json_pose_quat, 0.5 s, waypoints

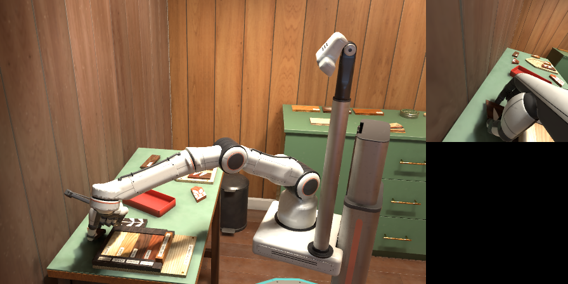R 681 453 29, 36 10 -93, 26 -96 0, 26, tips 22 34 176, 21 100 178, 9 63 90, -14 59 81, -31 59 73. Base. Camera -147 1350 874, 36 -84 -40, -92 -39 1
{"arm": {"position": [0.681, 0.453, 0.029], "rotation": [0.026, -0.973, -0.131, -0.191], "gripper": 0.026, "thumb": [0.022, 0.034, 0.176], "index": [0.021, 0.100, 0.178], "middle": [0.009, 0.063, 0.090], "ring": [-0.014, 0.059, 0.081], "little": [-0.031, 0.059, 0.073]}, "base": [0.000, 0.000, 0.000]}

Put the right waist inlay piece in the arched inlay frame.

{"arm": {"position": [0.668, 0.390, 0.080], "rotation": [0.022, -0.972, -0.132, -0.194], "gripper": 0.011, "thumb": [0.022, 0.046, 0.174], "index": [0.022, 0.088, 0.176], "middle": [0.009, 0.064, 0.089], "ring": [-0.015, 0.060, 0.080], "little": [-0.030, 0.059, 0.072]}}
